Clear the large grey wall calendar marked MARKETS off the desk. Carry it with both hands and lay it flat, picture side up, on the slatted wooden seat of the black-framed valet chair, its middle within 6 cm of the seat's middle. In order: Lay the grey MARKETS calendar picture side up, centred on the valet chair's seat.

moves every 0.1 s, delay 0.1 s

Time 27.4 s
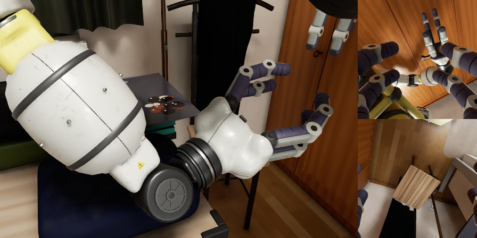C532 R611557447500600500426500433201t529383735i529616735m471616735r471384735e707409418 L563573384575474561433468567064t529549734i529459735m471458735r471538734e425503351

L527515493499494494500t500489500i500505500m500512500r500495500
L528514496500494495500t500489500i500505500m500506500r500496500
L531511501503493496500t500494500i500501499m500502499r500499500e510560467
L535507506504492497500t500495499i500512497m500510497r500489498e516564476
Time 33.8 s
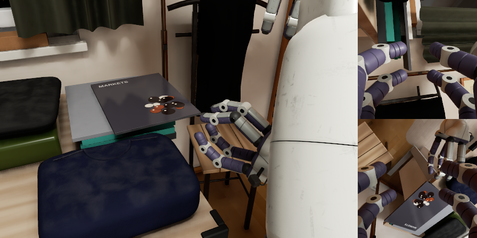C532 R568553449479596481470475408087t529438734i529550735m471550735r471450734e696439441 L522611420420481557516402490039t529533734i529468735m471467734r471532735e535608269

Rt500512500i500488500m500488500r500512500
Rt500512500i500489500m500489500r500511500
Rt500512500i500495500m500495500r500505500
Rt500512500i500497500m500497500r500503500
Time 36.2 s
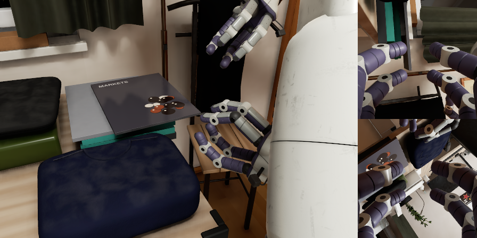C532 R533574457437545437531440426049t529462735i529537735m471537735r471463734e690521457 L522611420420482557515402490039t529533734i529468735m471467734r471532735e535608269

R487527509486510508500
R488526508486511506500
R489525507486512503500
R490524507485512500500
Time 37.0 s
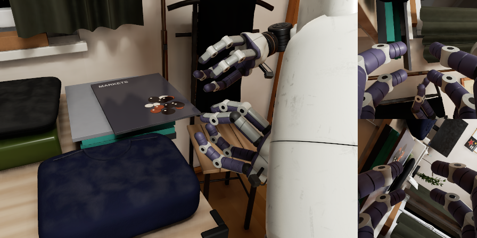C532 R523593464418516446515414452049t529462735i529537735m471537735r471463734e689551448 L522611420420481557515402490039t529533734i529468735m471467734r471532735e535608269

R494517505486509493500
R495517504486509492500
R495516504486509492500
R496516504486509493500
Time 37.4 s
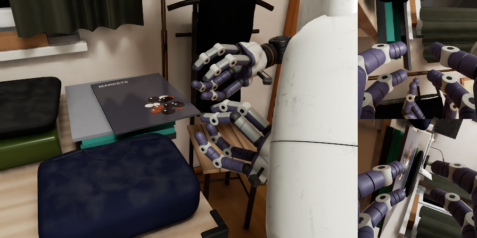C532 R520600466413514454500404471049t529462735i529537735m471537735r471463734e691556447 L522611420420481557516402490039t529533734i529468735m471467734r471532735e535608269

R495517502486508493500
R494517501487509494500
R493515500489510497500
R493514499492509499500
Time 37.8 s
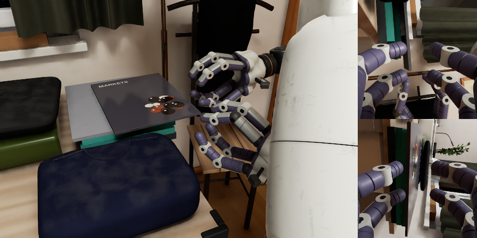C532 R517608467408512463489401493049t529462735i529537735m471537735r471463734e693561445 L522611420420481557516402490039t529533734i529468735m471467734r471532735e535608269

R493512498495508501500
R495507499498506502500
hold
hold
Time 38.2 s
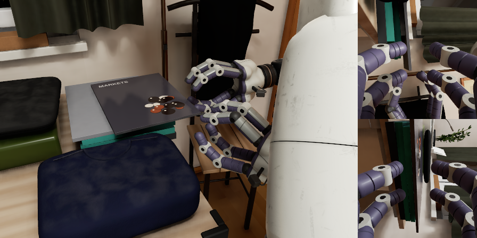C532 R515610467405509469491400497049t529462735i529537735m471537735r471463734e695567443 L522611420420481557516402490039t529533734i529468735m471467734r471532735e535608269

hold
hold
hold
R497501499499501502500t500501500i500499500m500499500
R494502498499502504500t500506498i500491498m500491498r500508498
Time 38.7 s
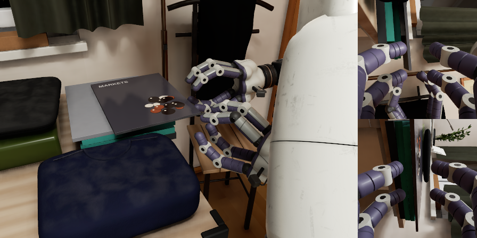C532 R514610467405508470492400498049t529462735i529537735m471537735r471463734e695568442 L522611420420481557516402490039t529533734i529468735m471467734r471532735e535608269

R491503497499502505500t500505500i500495500m500495500r500504500
R488502497498502506500t500507498i500490497m500490497r500510497
R486501495498503506500t500500501i500501501m500501501r500500501
R483500493498503505500
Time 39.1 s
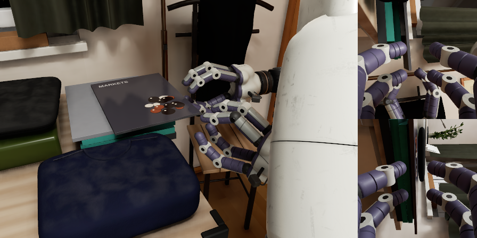C532 R510610465404500472500400500034t529469733i529529733m471529733r471471733e689574436 L522611420420481557515402490039t529533734i529468735m471467734r471532735e536608269

R483499493499503504500t500498501
R484498493499502503500
R487498495
R490498496
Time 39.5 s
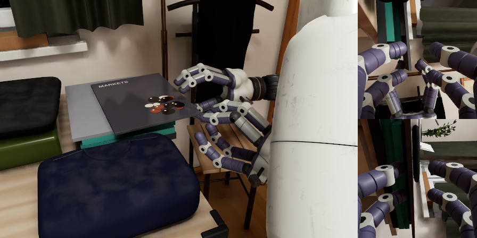C532 R503609463404495474505400501039t529467734i529532735m471532735r471468734e682576431 L522611420420481557516402490039t529533734i529468735m471467734r471532735e536608269

R495499498500501500500
hold
hold
R500499500
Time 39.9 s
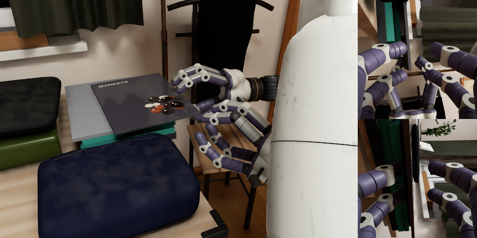C532 R501609462403495475505400501039t529467734i529532735m471532735r471468734e682577430 L522611420420481557516402490039t529533734i529468735m471467734r471532735e535608269

hold
hold
Rt500507500i500489497m500489497r500506501
Ri500487496m500487496
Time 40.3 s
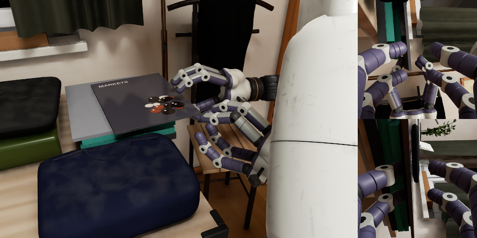C532 R501609462403495475505400501031t529470735i529527733m471527733r471470735e682577430 L522611420420481557516402490039t529533734i529468735m471467734r471532735e535608269

Ri500487496m500487496r500507500
Rt500506499i500488495m500488495r500508499
Rt500507499i500488495m500488495r500509499
Rt500507500i500488495m500488495r500509499
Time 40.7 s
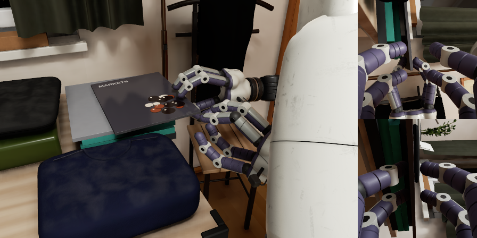C532 R501609462403495475505400501008t529477734i529511727m471511727r471478735e682577430 L522611420420481557516402490039t529533734i529468735m471467734r471532735e535608269

Rt500503500i500488494m500488494r500508498
Rt500499500i500489494m500489494r500505498
Rt500495499i500489494m500489494r500503497
hold
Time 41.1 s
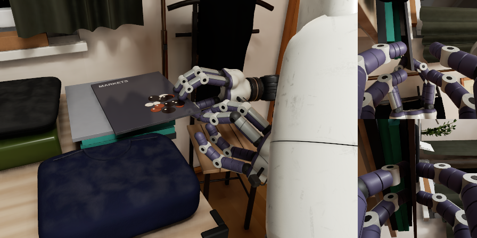C532 R501609462403495475504400501005t529475735i529506724m471506724r471476735e682576430 L522611420420481557516402490039t529533734i529468735m471467734r471532735e535608269

hold
Rt500502500r500504500
R501500500t500505500r500507500
R508500503t500507500
R516500506t500509499r500509498 L500500500500499500500
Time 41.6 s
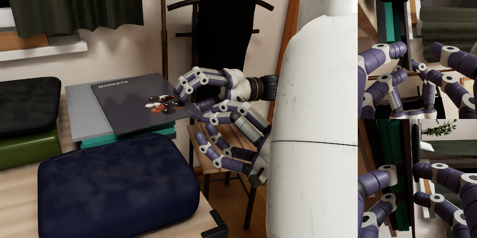C532 R502609462403495475504400501004t529473735i529503723m471503723r471473736e683577431 L522611420420481557515402490039t529533734i529468735m471467734r471532735e535608269

R526500511t500510498r500512497 L503500503499497498500e511507507
R531499514500498501500t500510496r500512496 L506500507498495496500
R536499518500497501500 L508499511498492495500
R538498520500495501500e519491513 L509500513497491494500
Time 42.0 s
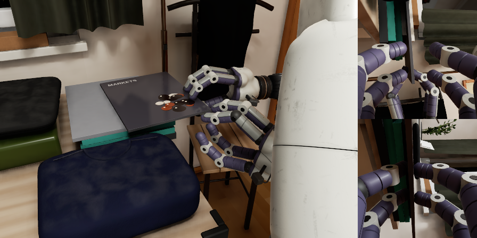C532 R513609467403496474504400501003t529475735i529504724m471504724r471475736e695577436 L524611422416485553513401492039t529533734i529468735m471467734r471532735e545612274

R539499522500494501500e512488513 L507500515497491493500
R537500524499493501500 L504500516497491493500
R534499523499493501500 L499499520497491493500
R529499520500493501500 L493498523497492494500
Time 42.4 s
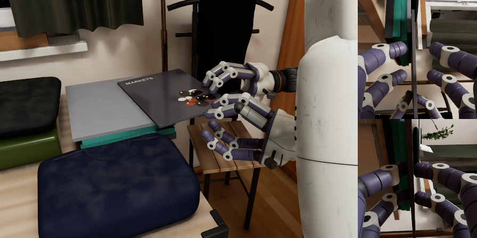C532 R530609476406496467504400502003t529475735i529504723m471504724r471475736e700572441 L526611428409496541504400498039t529533734i529468735m471467734r471532735e563619286

R522499515500494501500 L485497524497495495500
R515498512500496501500 L479496524498497497500
R508499506 L476496522500499498500
L477496520e490508518
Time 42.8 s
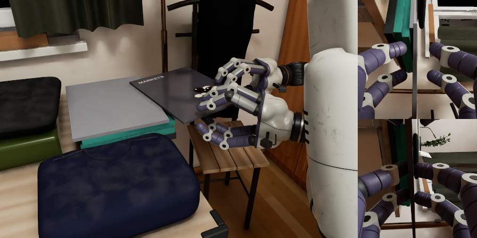C532 R539609483408496460504400501003t529475735i529504723m471504724r471475736e697569442 L517610440405503532498400501039t529533734i529468735m471467734r471532735e569623299

L480495516e487507513
L485496511500501500500e490504508
L492497506
L497499501
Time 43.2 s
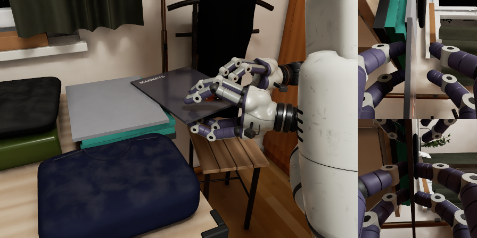C532 R539609482408496460504400501003t529475735i529504723m471504724r471475736e697569442 L511609445405503532498400501039t529533734i529468735m471467734r471532735e566626304

R500499500
hold
hold
hold
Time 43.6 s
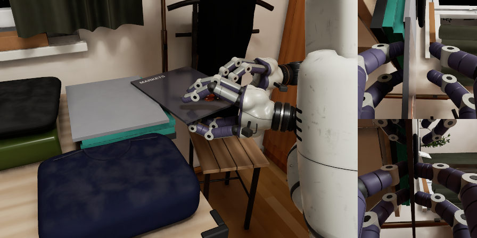C532 R539609483408496460504400501003t529475735i529504723m471504724r471475736e697569442 L510609445406503533498400501039t529533734i529468735m471467734r471532735e566626303

Lt500487499i500508500m500507501r500489497
Lt500479493r500487496
Lt500479493i500508500m500508500r500487496
Lt500481492i500506499m500505499r500488495
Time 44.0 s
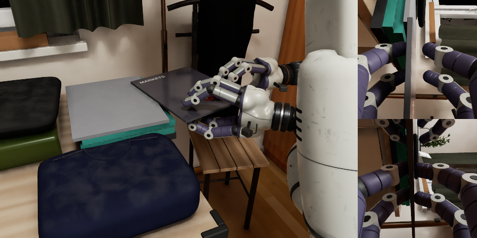C532 R539609483408496460504400502003t529475735i529505724m471504723r471475736e697569442 L510609445406503533498400501013t529513729i529474735m471474735r471521731e566626303

Rt500498500r500504498 Lt500484494i500508498r500488495
Rt500497499r500504497 Lt500485494i500508498m500504499r500488495
Rt500497499r500505497 Lt500486495i500508497m500505498r500488494
Rt500500498r500510496 L500499500t500486495i500509496m500508498r500489494
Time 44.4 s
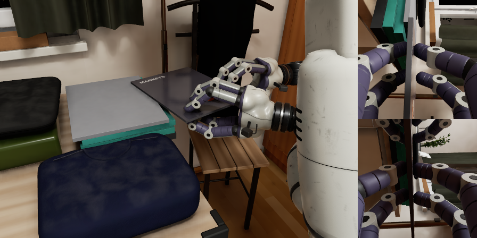C532 R539609482408496460504400502005t529471735i529502723m471502723r471472735e697569442 L510609445406503533497400501002t529503726i529474736m471474735r471506725e566626303

Rt500504499r500512497 Lt500485494m500510497r500489494
Rt500508499 Lt500486493i500513496m500512496r500489494
Li500513496r500489494
Rt500503500r500505499
Rt500505499r500507498
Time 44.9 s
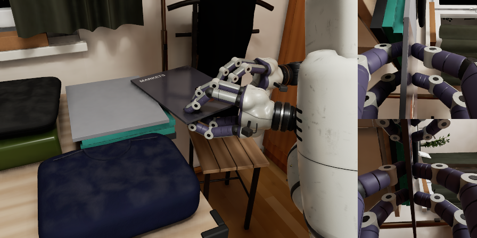C532 R539609482408496460504400502004t529472735i529502723m471503723r471473735e697569442 L510609445406503533497400502002t530499726i529471736m471473736r471501722e566626304

Rt500506499r500510497e495505496
Rt500509498r500512496e495510492
Rt500510497e494515489
Rt500511496r500513495e493520485 Li500510497m500507498
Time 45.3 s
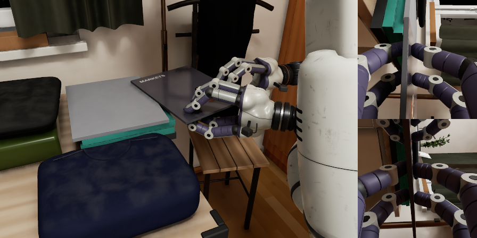C532 R539609483408496460504400502004t529474735i529503723m471504723r471474735e697569442 L510609445406503533497400502002t530499726i529471736m471473736r471501722e566626304

Re492525481 Li500512497m500511497
Re491531476 Li500513496m500513496
Re489536472 Li500513496m500513496
R500502501e487531476
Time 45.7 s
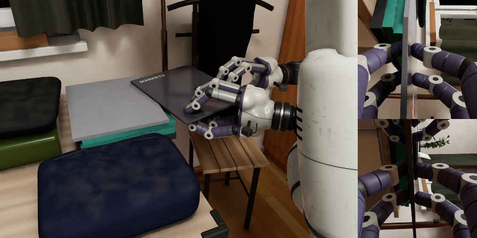C532 R539608482409496459504400501004t529474735i529504723m471504723r471475735e695575437 L510609445406503533497400501002t530498726i529471736m471473736r471501722e566625303

Re489521483
Re491514487
R500499499499500501500e490511488
Re490510488
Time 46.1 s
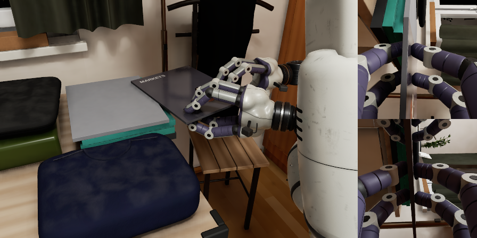C532 R539609482409496459504400501003t529474735i529504723m471504723r471475735e691581431 L510609445406503533497400502002t530498726i529471736m471472736r471500722e566625304

hold
R500499500e495504494
Re497502496
hold
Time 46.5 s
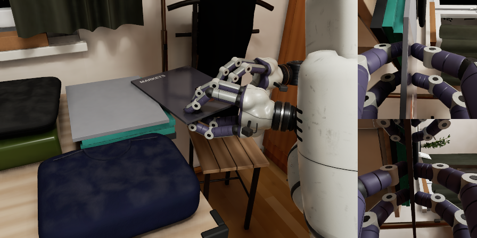C532 R539609482409496460504400501003t529474735i529504723m471504723r471475735e689584428 L510609445406503533497400502002t530499726i529471736m471472736r471500722e566626303

hold
hold
R501493501 L501494501
R502486503501499501500 L504488502502499501500
R505484507502498502500 L508487504503498502500
